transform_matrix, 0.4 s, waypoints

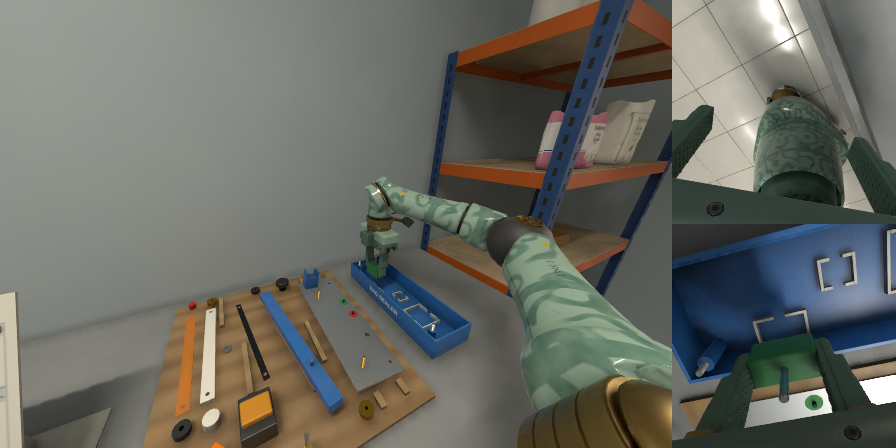R 528 -545 87, 1 1 -100, -94 34 0, 49. L 330 350 63, -7 -1 -100, 49 -87 -3, 110. Base. Head -46 20. Camera 221 -67 424, 65 -67 -35, -72 -70 0
right matrix: -0.341 -0.940 0.006 0.528 -0.940 0.341 0.009 -0.545 -0.011 -0.003 -1.000 0.087; gripper: 0.049
left matrix: 0.867 0.493 -0.072 0.330 0.494 -0.870 -0.006 0.350 -0.065 -0.030 -0.997 0.063; gripper: 0.110
base: 0.000 0.000 0.000
head: -0.800 0.355

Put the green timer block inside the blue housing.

right matrix: -0.343 -0.939 -0.009 0.530 -0.933 0.339 0.125 -0.548 -0.114 0.051 -0.992 0.059; gripper: 0.039
left matrix: 0.867 0.493 -0.072 0.330 0.494 -0.870 -0.006 0.350 -0.065 -0.031 -0.997 0.063
